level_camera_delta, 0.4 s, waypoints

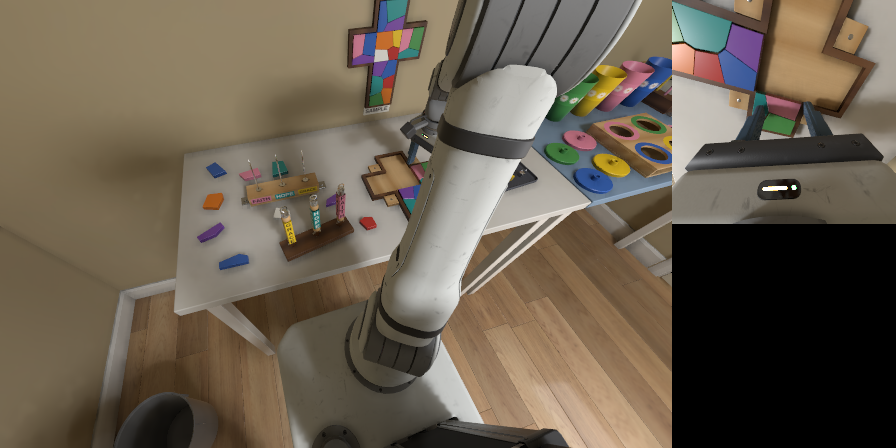R 227 492 533, 0 100 0, -60 0 80, 56. Camera 527, 0 82 57, 100 0 0

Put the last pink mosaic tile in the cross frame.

R370481539501547496508
